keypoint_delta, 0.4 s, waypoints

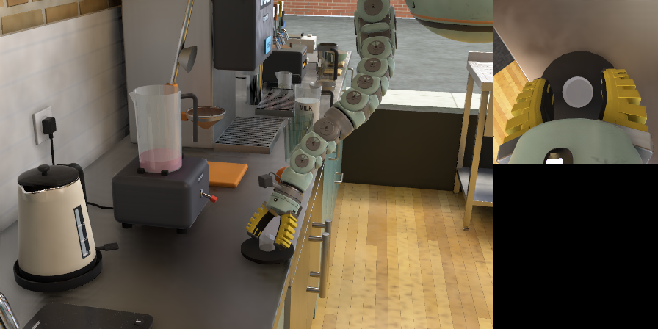R 47 621 1204, -44 74 -50, -75 -1 66, 55. Camera 663, 0 35 94, 100 0 0

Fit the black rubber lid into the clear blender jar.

R499504500496500503504500498
